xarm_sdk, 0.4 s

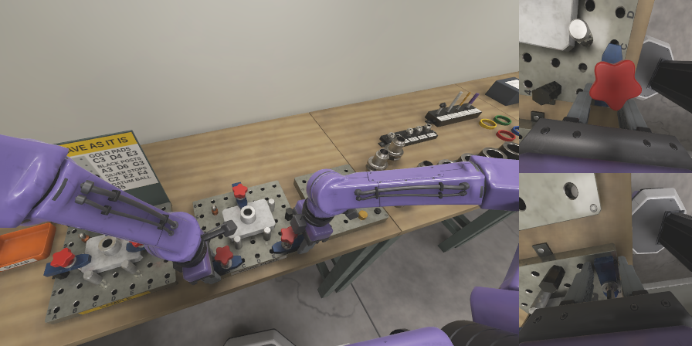R 363 -162 15, -2 17 -98, -99 -13 0, 42. L 331 69 15, 3 -17 -98, -99 -13 0, 42. Base. Camera 126 -13 589, 64 -11 -76, -17 -99 0
right.set_servo_cartesian([363.3, -161.7, 14.6, -179.7, 10.1, -82.2])
right.set_gripper_position(377)
left.set_servo_cartesian([330.6, 68.5, 15.0, -179.8, -10.0, -82.4])
left.set_gripper_position(377)
base.move(0.0, 0.0, 0.0)

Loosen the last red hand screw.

right.set_servo_cartesian([363.6, -167.1, 44.3, -179.7, 10.1, -82.3])
left.set_servo_cartesian([330.6, 73.7, 45.0, -179.8, -10.1, -82.4])
base.move(-0.1, 0.0, 0.0)
